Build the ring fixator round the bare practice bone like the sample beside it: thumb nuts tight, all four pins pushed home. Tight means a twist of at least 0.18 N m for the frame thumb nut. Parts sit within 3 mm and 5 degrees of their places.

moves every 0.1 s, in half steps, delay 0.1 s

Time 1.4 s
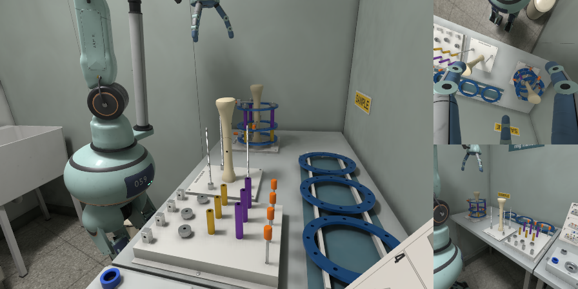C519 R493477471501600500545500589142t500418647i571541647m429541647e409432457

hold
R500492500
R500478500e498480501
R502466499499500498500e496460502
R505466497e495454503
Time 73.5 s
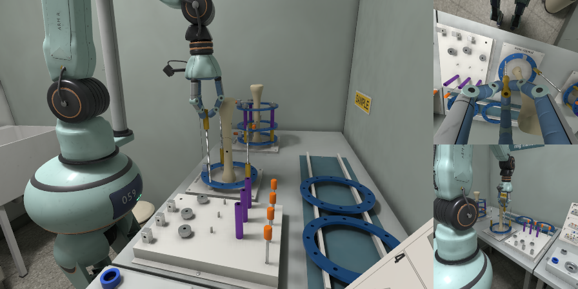C519 R490531411500600501554500584010t500487646i512507645m489506646e415425417

hold
hold
Ri490493494m510495495
hold
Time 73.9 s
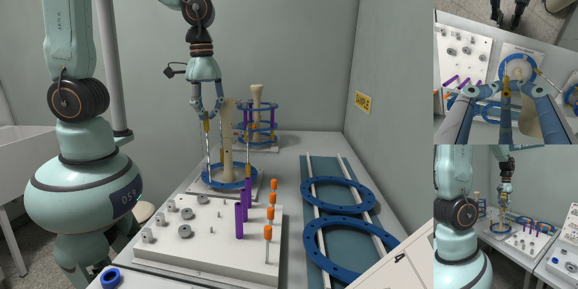C519 R490532411500600500554500584010t500487646i512507645m489506646e416425417

R500510500502500499500
R500524500505500496500
R497540499514500491500
R496552497522500485500
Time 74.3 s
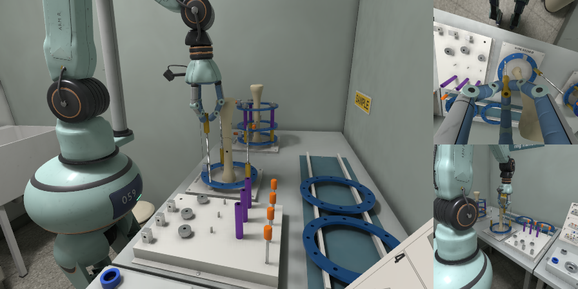C519 R490535411502600503553496584010t500487646i512506645m489507646e417426417

R496556497525500484500
R496554497525500484500
R498550496524500484500
R496546497522500485500
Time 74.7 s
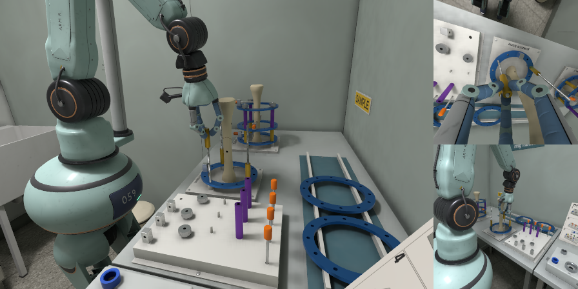C519 R489547410513597522552475582010t500488645i512507646m489507646e422427414

R496544497520500486500i488494494m510494494
R497542499520500486500
R497542499520500486500i487493493m511494494
R497544499520500486500
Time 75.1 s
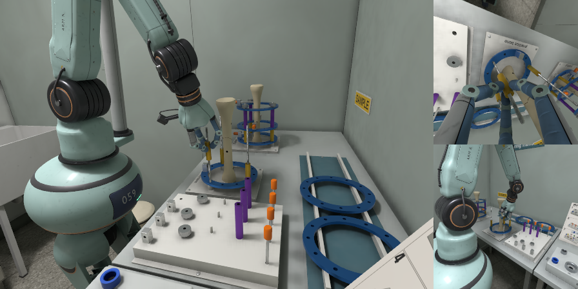C519 R489557410523591536548457577010t500489645i513508646m489507646e430430408

R497548499518500487500
R498548501517500490500
R498548501512500492500t501505498m512495493
R499544503
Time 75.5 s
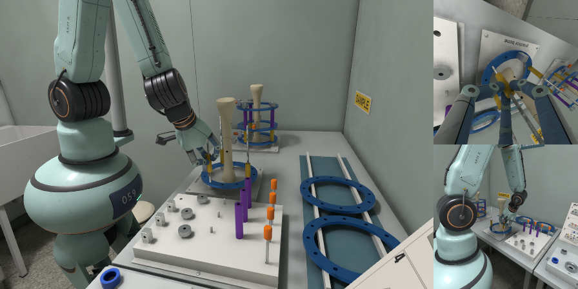C519 R489567410530583547545444570010t500490644i513509647m489507646e441436398

R499534503t501504499i488491492
R499524503
R499514503
hold
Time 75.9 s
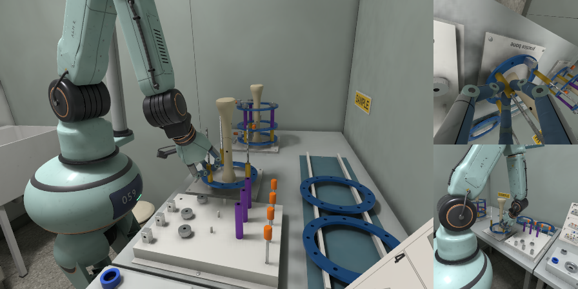C519 R489573409531582548544443570010t500490644i513509647m489508646e446440395

Rt501502499m512494493
hold
R500500500500500500500t501502500i486490492m513494493
hold
hold
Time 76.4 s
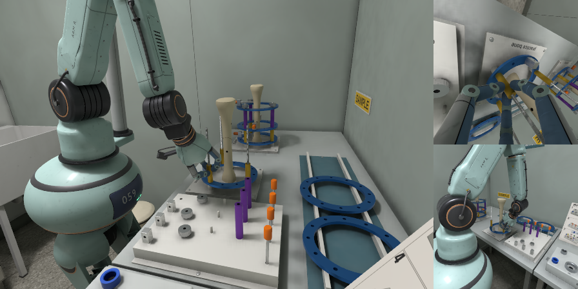C519 R489573409531582547544443570011t500490644i513509647m489508646e446439395

hold
R500500500500500500500
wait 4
Rt500501500i492494495m507497496
Rt500501500i499499500m501500500
Rt500498500i502501500m498501500
Rt500496500i503502500m497502500
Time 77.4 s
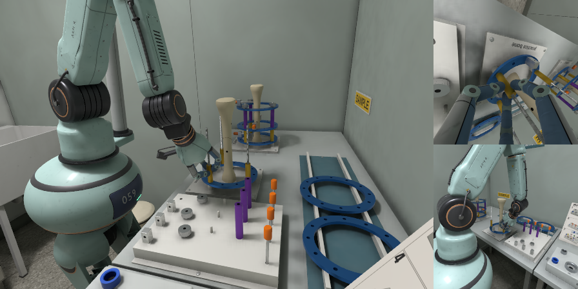C519 R489573409531583547544444570012t500490644i515510647m488509647e446439395

Rt500491500i505502499m494502499
Rt500490501m494502500
Rt500493502i502500500
Rm498500501
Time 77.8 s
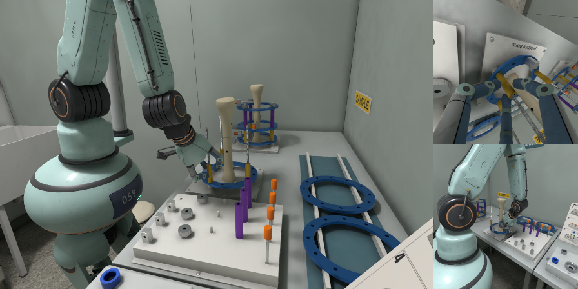C519 R489573409531582547544443570027t500480645i519512647m482512646e446439395

R499496498i500499500
R495488494503498501500t500499500
R490478489t500489500i509505500m490505500
R489472485t500477500i520511500m480511500
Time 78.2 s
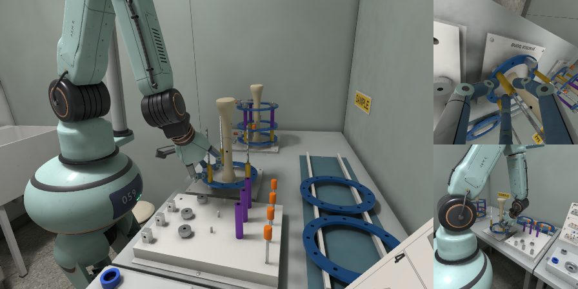C519 R488571408530582548544443569028t500478646i519511647m481511647e445439395

R491474480501502502500t500467500i528516500m471516500
R496480469503508505500i523513500
R506482453504516509500m486508499
R519476433509526514500i506503499
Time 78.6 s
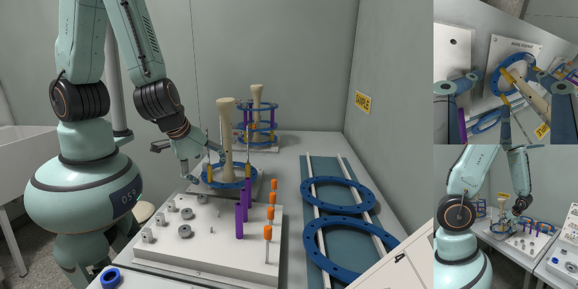C519 R487566401531582548550443565093t500445646i547527647m453527647e439436395

R538474431509530518500
R560476441508532521500
R582482463506532522500
R599488480503534521500
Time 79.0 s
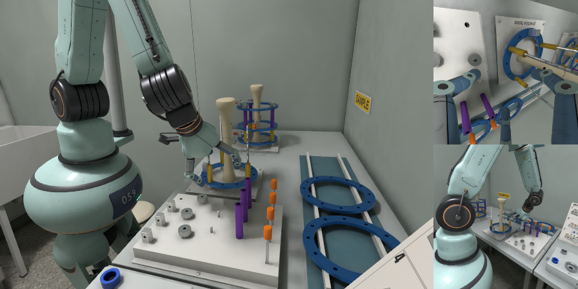C519 R499560388529584546572449548097t500444646i549528646m451528647e441438392

R605496497501536522500
R605502506499536521500
R605508512496536520500
R605512517496536520500
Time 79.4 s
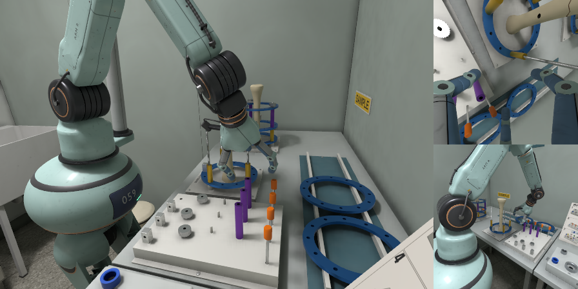C519 R522561389526589538589463527097t500444646i549528646m451528647e452444394

R606518518493536519500
R603522517491536518500
R603524516488536517500
R602526514486536518500
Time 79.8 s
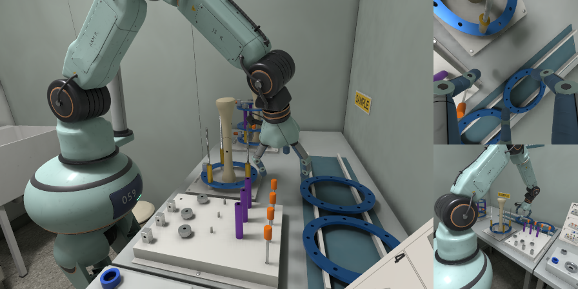C519 R545565392521594525597477504097t500444646i549528646m451528647e466454398

R601530512484536517500
R601534508481536516500
R592536503479534512500
R577534499480528509500
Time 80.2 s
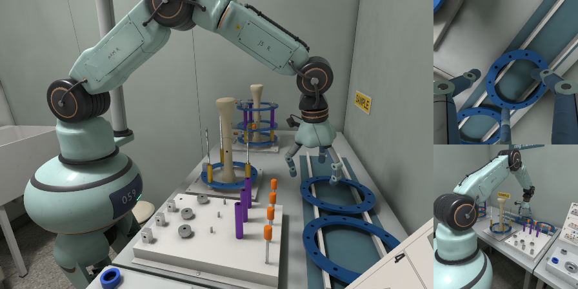C519 R566572394513599508597489481097t500444646i549528646m451528647e481472403

R556528496484520508500
R535520495489514505500
R520512495494508501500
hold
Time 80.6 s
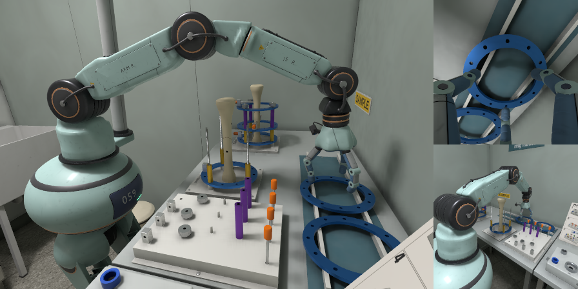C519 R575576393509600498595491471097t500444646i549528646m451528647e488486406

R500502500498500501500
hold
R500500500500500500500
hold
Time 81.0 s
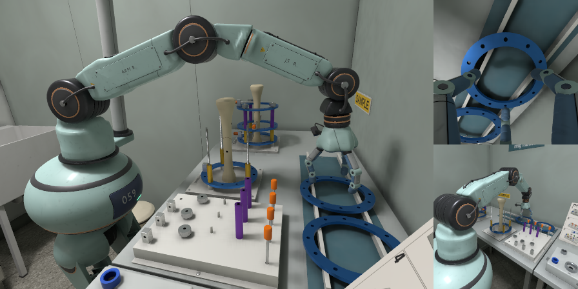C519 R575577392509600497595491471097t500444646i549528646m451528647e488486406

hold
hold
R500510500
R500522500
R500530500
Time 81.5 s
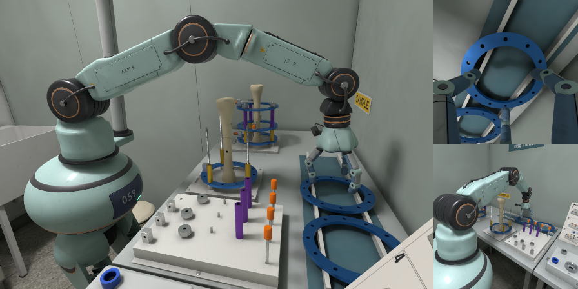C519 R575578392509600497595491471097t500444646i549528646m451528647e489487406

R500528500
R493520503501500502500
R483512506503500505500
R486512504503500507500
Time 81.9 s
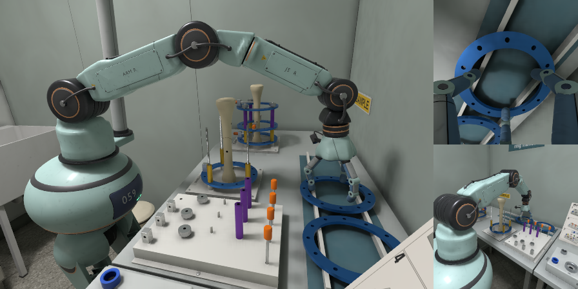C519 R574583393508600498595492470097t500444646i549528646m451528647e489489406

R492518502502500510500
R498520501502500508500t500498500
R500516500503500505500
R500510500
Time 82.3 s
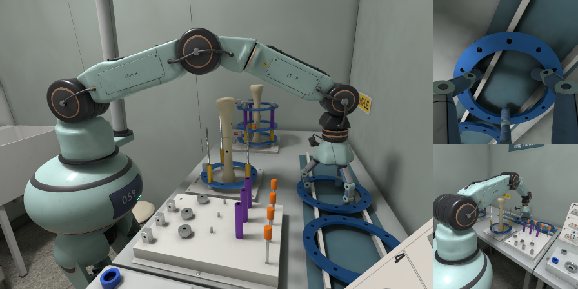C519 R572587393502600500596498470097t500444646i549528646m451528647e491495405

Rt500493500i505503500m495503500
R498500501t500479499i515509500m485509500
Rt500477499i515509500m483510500
Rt500476497i518511499m481512498
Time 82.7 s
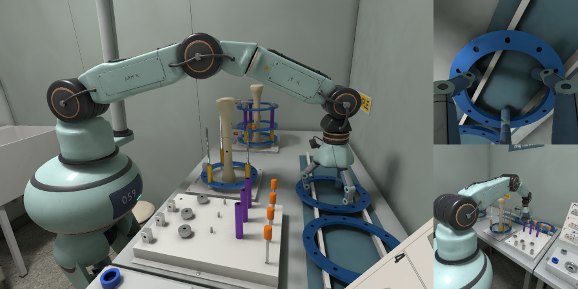C519 R572587393501600500596499470101t500441647i551528647m450528647e491495405

Rt500476495i520514496m479514496
Rt500476493i522516494m478517493
Rt500475492i523518492m476519491
Rt500474491i526520490m474521489
Rt500472491i528522489m472522488
Rt500471491i530523487m470524486
Rt500468490i531524485m467525484
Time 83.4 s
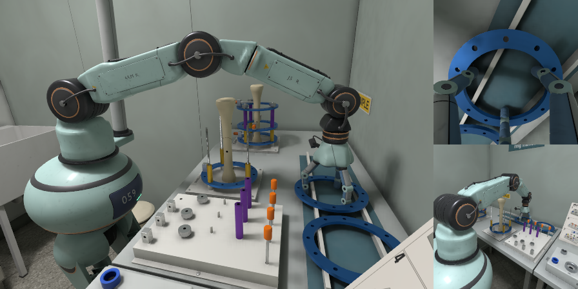C519 R572587393501600500596499470105t500439649i553528651m447528651e491494405

Rt500467489i533526483m465526482
Rt500466488i535527481m463527480
Rt500465487i537528479m462529478
Rt500463487i539529477m460530476
Rt500461486i540529475m459530475
Rt500459485m458529475
Ri542529476m458530475
Rt500457484i543530476m457530475
Rt500457485i544530475m456530474
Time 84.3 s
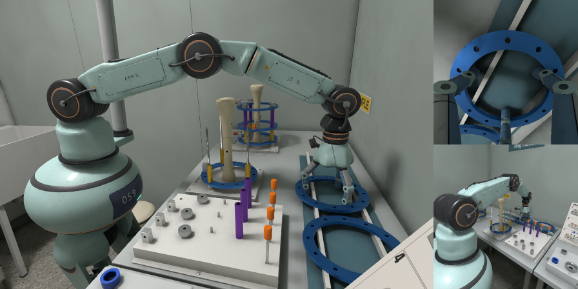C519 R572587393501600500596500470104t500442648i552531649m447531650e491495405

Rt500458485i545530474
Ri545530474m455530473
hold
Rt500456485
Rt500455485
Rm455528473
hold
hold
hold
R500502500i545528473m454528473
Rm454527473
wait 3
R500490500
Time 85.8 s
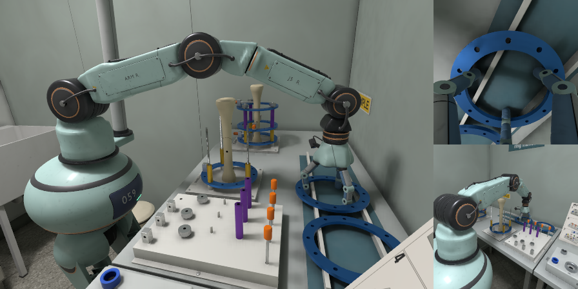C519 R572587393501600500596500470104t500443648i553532650m447532650e491495405

R500478500
R495468504500502500500
R487460510500504500500t500456485m454527473
R475442518500506500500i545527473
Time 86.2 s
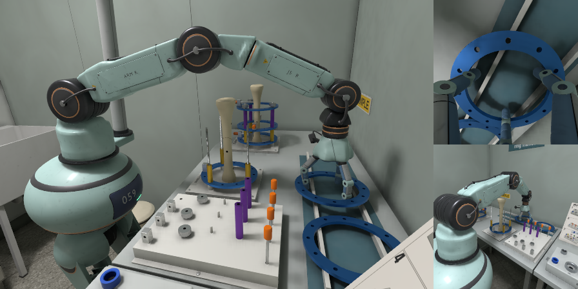C519 R571581394501600500595499469104t500443648i553532650m447531650e489489406

R465424525500508500500
R459414530498510501500
R455410532498512501500i546527474
R453408531501512502500
